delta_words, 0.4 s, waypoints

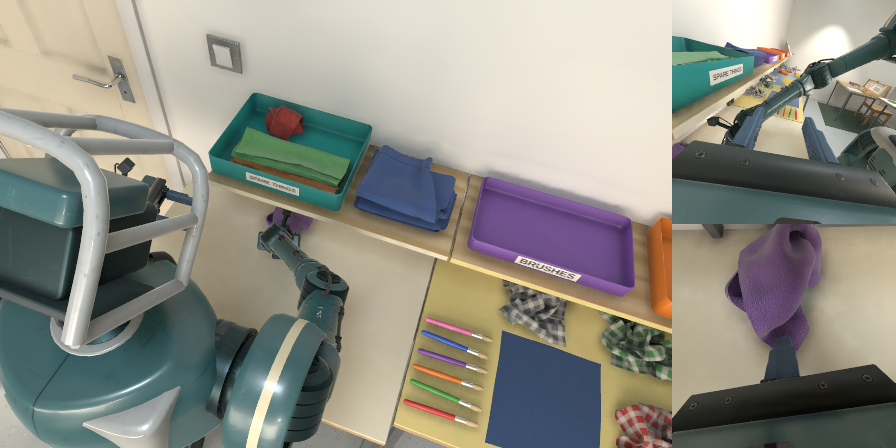R -76 1134 771, 3 87 50, 100 -1 -4, 0. L -259 821 630, 97 8 -23, -23 1 -97, 54. Base. Camera 1167, 5 80 60, 100 -7 0

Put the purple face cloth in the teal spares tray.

R up 1 away 3 tipaway 0 open 31 B500500500
